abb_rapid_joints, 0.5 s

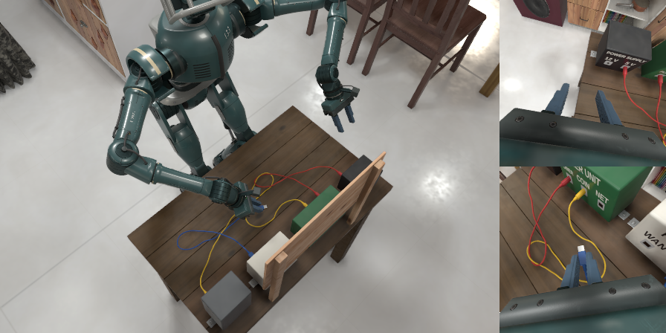R joints 94 53 -112 92 -68 38 -34, 549 -199 873, 30 50 -81, 86 -50 0, 14. L joints 102 54 -114 112 -124 58 71, 546 243 923, 60 0 -80, 0 -100 0, 50. Torso joints 362. Base. Camera 984 -654 2246, -36 34 -87, 69 73 0
T_ROB_R: MoveAbsJ [93.6,52.7,-112.4,91.9,-68.5,38.1,-33.6], vmax, fine, tool0;
T_ROB_R: g_MoveTo 13.6;
T_ROB_L: MoveAbsJ [102.2,54.2,-113.9,111.7,-124.3,57.6,70.9], vmax, fine, tool0;
T_ROB_L: g_MoveTo 50.3;
Set_torso [361.8];
Set_base [0.0,0.0,0.0];

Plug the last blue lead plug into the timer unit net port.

T_ROB_R: MoveAbsJ [100.4,46.1,-121.7,99.0,-101.7,30.9,23.6], vmax, fine, tool0;
T_ROB_R: g_MoveTo 0.0;
T_ROB_L: MoveAbsJ [102.3,54.2,-113.9,111.7,-124.2,57.7,70.8], vmax, fine, tool0;
